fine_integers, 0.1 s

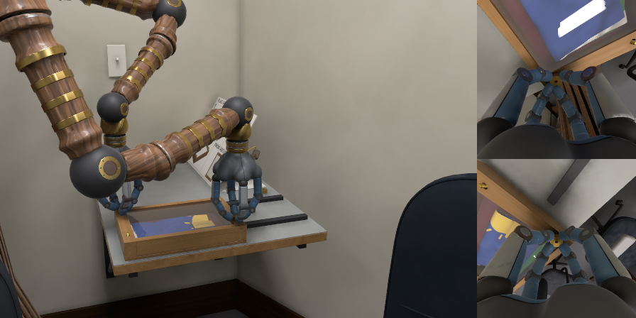R 597 -172 70, 0 -1 -100, -10 -100 1, 21, tips 0 -20 177, 20 0 178, 0 20 178, -20 -1 178. L 304 -13 71, 0 0 -100, 25 -97 0, 21, tips 0 22 178, 22 -2 178, 1 -18 177, -11 -12 173. Base. Camera 153 -1294 587, 35 89 -29, 93 -37 1
59698,-17158,7032,31316,-1499,25,2067,0,-1991,17697,2002,-37,17770,43,2036,17794,-2022,-68,17808,30388,-1300,7077,31160,3948,-26,2052,0,2166,17812,2241,-224,17832,87,-1846,17732,-1076,-1154,17267,0,0,0

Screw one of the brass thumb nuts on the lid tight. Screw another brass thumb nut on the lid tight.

59611,-16997,7127,31333,-1309,9,2213,0,-2068,17684,2106,-97,17771,0,2138,17794,-2177,-111,17811,30480,-1489,7124,31109,4030,47,2107,0,2117,17714,2402,-369,17838,-66,-2102,17729,-1881,-104,17618,-2,3,3
